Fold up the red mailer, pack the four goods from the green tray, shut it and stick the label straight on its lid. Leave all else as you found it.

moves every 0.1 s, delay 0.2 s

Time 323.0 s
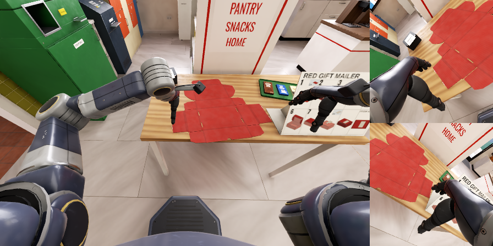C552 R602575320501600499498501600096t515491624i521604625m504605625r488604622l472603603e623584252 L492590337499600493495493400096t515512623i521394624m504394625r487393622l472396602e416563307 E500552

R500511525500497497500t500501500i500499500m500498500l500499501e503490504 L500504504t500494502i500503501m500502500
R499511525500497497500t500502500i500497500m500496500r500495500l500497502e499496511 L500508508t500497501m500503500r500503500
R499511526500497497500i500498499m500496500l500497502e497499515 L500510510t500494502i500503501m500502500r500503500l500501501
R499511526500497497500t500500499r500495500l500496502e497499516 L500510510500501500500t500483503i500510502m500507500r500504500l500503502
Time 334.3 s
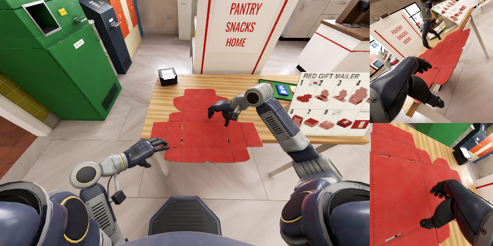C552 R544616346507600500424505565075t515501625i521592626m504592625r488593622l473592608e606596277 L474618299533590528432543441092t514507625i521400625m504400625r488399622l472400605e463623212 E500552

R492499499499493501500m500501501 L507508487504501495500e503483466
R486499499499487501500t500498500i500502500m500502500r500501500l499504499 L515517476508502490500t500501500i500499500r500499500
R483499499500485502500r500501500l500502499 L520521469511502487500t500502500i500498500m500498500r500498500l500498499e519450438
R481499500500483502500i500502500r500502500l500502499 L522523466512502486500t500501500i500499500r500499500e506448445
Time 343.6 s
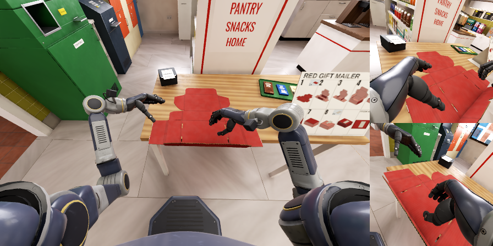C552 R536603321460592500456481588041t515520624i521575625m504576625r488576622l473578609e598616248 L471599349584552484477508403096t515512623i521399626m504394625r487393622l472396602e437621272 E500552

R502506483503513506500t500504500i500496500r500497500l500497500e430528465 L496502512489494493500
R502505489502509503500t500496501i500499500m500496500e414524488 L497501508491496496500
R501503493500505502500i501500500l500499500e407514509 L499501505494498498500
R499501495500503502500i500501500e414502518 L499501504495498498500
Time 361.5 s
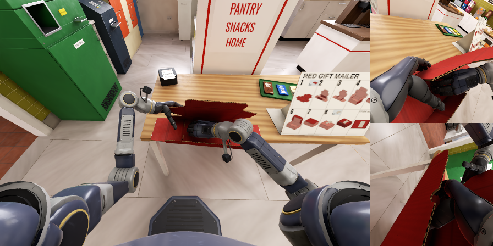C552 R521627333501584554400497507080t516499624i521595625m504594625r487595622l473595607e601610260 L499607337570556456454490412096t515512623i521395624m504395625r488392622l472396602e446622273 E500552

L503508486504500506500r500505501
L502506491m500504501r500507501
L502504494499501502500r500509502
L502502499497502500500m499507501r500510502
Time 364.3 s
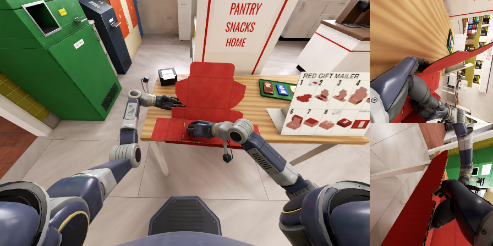C552 R521627333500584554400496506081t515499624i521595625m504594625r487595622l473595607e601610260 L498603366587476457453437438096t515512623i521395624m504394625r487393622l472396602e447607294 E500552

hold
L499500500
Ri507500501 L498501500
hold
Rt502501501 L499500500
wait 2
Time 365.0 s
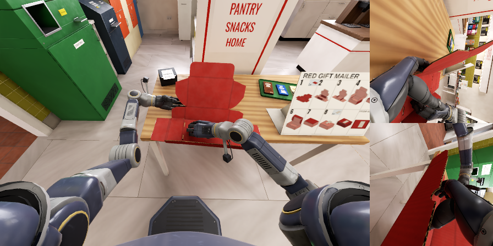C552 R521627333500584554400496506081t515499624i521595626m504594625r487595622l473595607e601610260 L497603366587476457453437438096t515512623i521395624m504394625r487393622l472396602e447607294 E500552

Ri504502500
Rt501505500i501499500m500498500
Rt501512501i500495501m500497500
Rt502517501i501492501m500495500
Rt503514501i502493501m500497500
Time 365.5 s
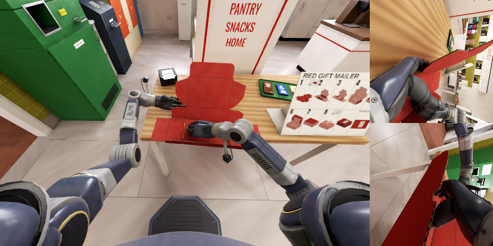C552 R521627333500584554400497505078t513500625i519595626m504593625r487595622l473595607e601610260 L497603367587476457453437438096t515512623i521395624m504394625r487393622l472396602e447607294 E500552

Rt503507500i503495500m500499500
Rt504500500i503496500m500502500
Rt504497500i503498500m500503500
R501509501t504496500
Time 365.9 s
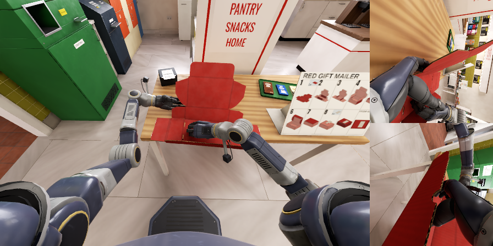C552 R521628333501584554400497505069t511508625i518594625m504591625r487595622l473595607e601610260 L497603367587476457453437438096t515512623i521395624m504394625r487393622l472396602e447607294 E500552

Rt504495500i503499501m500502500
Ri503500501
Rt504494500
Rm500501500
hold
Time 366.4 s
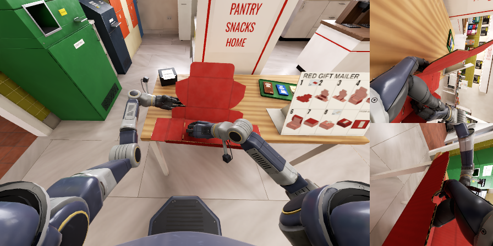C552 R521628333500584554400497505072t511506625i517593625m504593625r487595622l473595607e601610260 L497603367587476457453437438096t515512623i521395624m504394625r487393622l472396602e447607294 E500552

R503504502498502497500i504501500 L494500501
R507491504497505497500t503496500 L477499503
R512480505496507498500i502499500 L461498505
R518480503492506499500i500499500 L456498505
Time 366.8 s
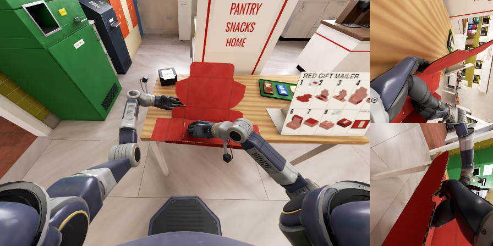C552 R522626333503585552400499508078t514502625i521595625m504594625r487595622l473595607e601609261 L493603367587476457453437438096t515512623i521395624m504394625r487393622l472396602e445606294 E500552

R524490501488504500500t501498500i500499500r500499500l499500500 L461499502501501502500r500501500l500501500
R527497502486503502500t501503500i500497501m500498500 L473500500503501506500
R527501503486503502500t500498499i500499500m500499500 L486502499505502510500t500498501i500502501m500502500r500503500l500501501
R524503502487502502500t500504500i500497500m500498500 L495504497507503513500r500502500l500502502
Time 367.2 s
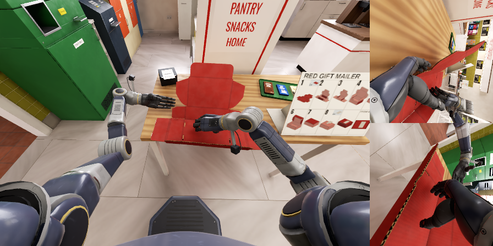C552 R532621334505593537401500515078t515500625i521593625m504594625r487594622l472594608e606604265 L477603368588480456455436438096t515512623i521395624m504394625r487394622l472397603e437601298 E500552

R519506501489501502500t500499500i500501500m500501500l500502499 L500505496508503515500t500497501i500503501m500503500r500503500l501503502
R512510500493501501500 L502505495508503515500l500501501
R506512500496501500500m500501500e501500498 L503505495507504515500t500497501i500502501r500502500l500501500
R502514499e500502497 L503505495507504515500m500502500
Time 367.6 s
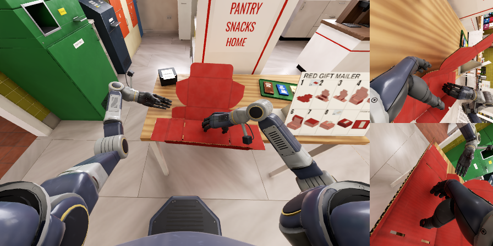C552 R540624334503598522401500517077t515501625i521593626m504593625r487594622l473593608e607602265 L476606367587505452466435432096t515509624i521398625m504397625r487397622l472399604e436600298 E500552

R501513499 L503504495508503515500i500502500m500501500r500502500
R500509499 L503505495508503515500t500492502i500505501m500503501r500502500l499498499
Rm500499500 L503506496508503515500t500497500i500503500m500504500r500503500l499499499e497501499
Rt501505500i502497500m500498500 L504506497508504515500t500493501i500502501m500503500e497500499
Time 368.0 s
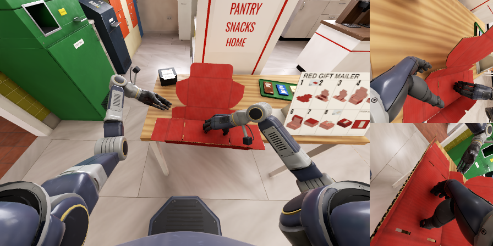C552 R541627335502598521402499518078t514500625i519593625m504594625r487594622l473592608e607603264 L477609366582527450476436427093t515507625i521400626m504398625r488399622l473403606e436601298 E500552

Rt501511501i501495501m500497500 L503506496507503515500t500505499i500497500m500501500r500501500l500499500
Ri501494501m500497500 L504505496507503515500t500501500i500499500m500501500r500502500
Rt501510501i501495501m500499500 L507505496507503514500t500491501i500506500m500504500r500502500l499499499
Rt501506500i501496500 L513503495505503511500t500498499i500500499m500502500r500502500
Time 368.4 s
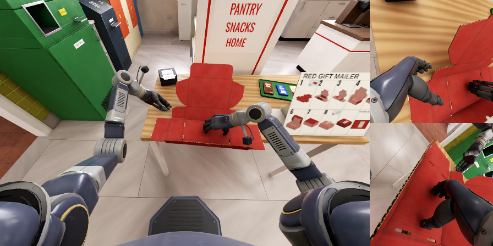C552 R541627335502598521402499518076t514501625i520593625m504591625r487594622l473593608e607603264 L478613364569553450488441420089t515505625i521401626m504402625r488401622l473403606e435602297 E500552

Rt501504500i501497500m500501500 L519502495503502507500i500496498m500501500
Rt501503500i501498500 L524500495
Rm500502500 L525499495
Rt501502500i501499501 L515499497i500494498
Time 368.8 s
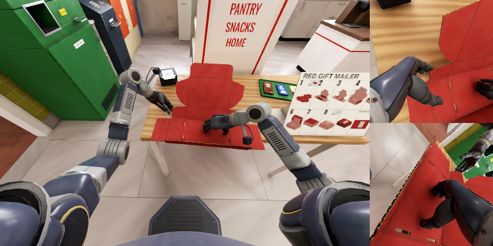C552 R541627335503598521402499518076t514501624i520593625m504591625r487594622l473593608e607603264 L485615362560564452492444417082t515502624i521405627m504404625r488403622l472403606e438603297 E500552

Lt501491501i500496499m500502500r500502500l500501501
Rt501501500 Lt501489501m500503500
Lt501489501i500499500m500503500r500502500
Lt500506499i501499498m500498500r500499500l501499500
